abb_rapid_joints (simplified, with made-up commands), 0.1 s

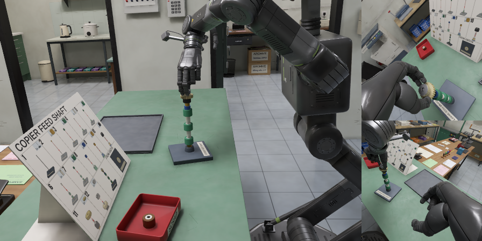R joints 138 71 -100 117 119 -67 35, 377 -194 337, -17 39 -91, 92 40 0, 26, tips 15 18 124, 15 75 125, 6 44 74, -10 40 66, -21 39 59. L joints 137 13 -121 96 111 -102 146, 451 127 244, 0 0 -100, -15 -99 0, 32, tips 15 -23 124, 23 -70 125, 7 -70 125, -10 -40 66, -22 -39 60. Torso joints 251. Base. Camera 364 1199 540, 10 -93 -35, -99 -8 -6
T_ROB_R: MoveAbsJ [137.7,70.9,-99.8,117.3,119.4,-67.3,35.5], v10, fine, tool0;
T_ROB_R: g_MoveTo 25.9;
T_ROB_R: Set_thumb [15.5,18.3,124.2];
T_ROB_R: Set_index [15.2,74.9,125.2];
T_ROB_R: Set_middle [6.3,43.5,74.0];
T_ROB_R: Set_ring [-9.6,40.4,65.6];
T_ROB_R: Set_little [-21.3,39.4,59.5];
T_ROB_L: MoveAbsJ [137.5,13.1,-121.5,95.5,111.1,-102.5,145.7], v10, fine, tool0;
T_ROB_L: g_MoveTo 31.6;
T_ROB_L: Set_thumb [15.3,-23.4,124.4];
T_ROB_L: Set_index [23.5,-70.2,125.3];
T_ROB_L: Set_middle [6.5,-69.8,125.4];
T_ROB_L: Set_ring [-10.1,-40.0,65.8];
T_ROB_L: Set_little [-21.6,-38.7,59.6];
Set_torso [251.3];
Set_base [0.0,0.0,0.0];

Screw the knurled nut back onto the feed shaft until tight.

T_ROB_R: g_MoveTo 26.3;
T_ROB_R: Set_thumb [15.6,18.4,124.3];
T_ROB_R: Set_index [15.2,74.6,125.2];
T_ROB_R: Set_middle [6.3,43.6,74.1];
T_ROB_R: Set_ring [-9.7,40.2,65.4];
T_ROB_R: Set_little [-21.3,39.6,59.5];
T_ROB_L: MoveAbsJ [137.5,13.1,-121.5,95.6,111.1,-102.4,145.5], v10, fine, tool0;
T_ROB_L: g_MoveTo 23.0;
T_ROB_L: Set_thumb [15.3,-27.0,124.4];
T_ROB_L: Set_index [23.5,-65.9,125.2];
T_ROB_L: Set_middle [6.6,-64.3,125.4];
T_ROB_L: Set_ring [-10.1,-40.0,65.7];
T_ROB_L: Set_little [-21.4,-38.7,59.6];
Set_base [0.0,0.1,0.0];
